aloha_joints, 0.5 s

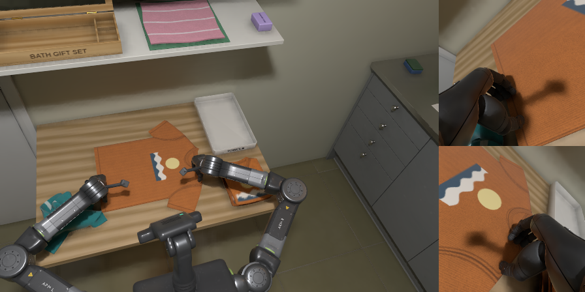R joints 125 47 -94 106 -111 75 -118, 616 -183 20, 0 0 -100, 100 1 0, 42, tips 15 19 124, 21 75 125, 4 75 125, -12 76 122, -28 78 109. L joints 124 49 -93 106 69 -75 61, 614 199 18, 0 0 -100, -100 -1 0, 41, tips 15 -19 125, 21 -75 126, 4 -75 125, -12 -76 122, -28 -78 109. Torso joints 83. Base. Camera -181 93 1244, 58 -26 -77, -30 -95 9
[2.159, 0.857, -1.626, 1.859, 1.205, -1.311, 1.068, 0.43, 0.015, -0.019, 0.125, 0.021, -0.075, 0.126, 0.004, -0.075, 0.125, -0.012, -0.076, 0.122, -0.028, -0.078, 0.109, 2.178, 0.818, -1.646, 1.854, -1.935, 1.302, -2.052, 0.43, 0.015, 0.019, 0.124, 0.021, 0.075, 0.125, 0.004, 0.075, 0.125, -0.012, 0.076, 0.122, -0.028, 0.078, 0.109, 0.083, 0.000, 0.000, 0.000]

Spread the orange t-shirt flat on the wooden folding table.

[2.149, 0.859, -1.628, 1.859, 1.196, -1.305, 1.070, 0.43, 0.015, -0.018, 0.125, 0.021, -0.075, 0.126, 0.004, -0.075, 0.125, -0.012, -0.076, 0.122, -0.028, -0.078, 0.109, 2.168, 0.817, -1.649, 1.856, -1.945, 1.295, -2.046, 0.43, 0.015, 0.019, 0.124, 0.021, 0.075, 0.125, 0.004, 0.076, 0.125, -0.012, 0.076, 0.122, -0.028, 0.078, 0.109, 0.083, 0.000, 0.000, 0.000]
